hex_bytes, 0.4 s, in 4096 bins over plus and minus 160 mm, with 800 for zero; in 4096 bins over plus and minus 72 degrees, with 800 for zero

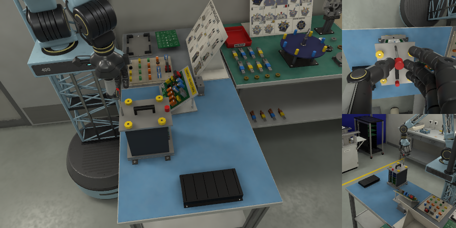R -212 581 635, -2 99 10, -4 -10 99, 15, tips 0 -20 176, 30 28 178, 0 18 177, -30 28 178. Base. Camera 928, -3 75 66, 100 4 0

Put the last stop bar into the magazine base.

7FC7B1AA3800800800FF3800800800800800800800800800800800800800800800
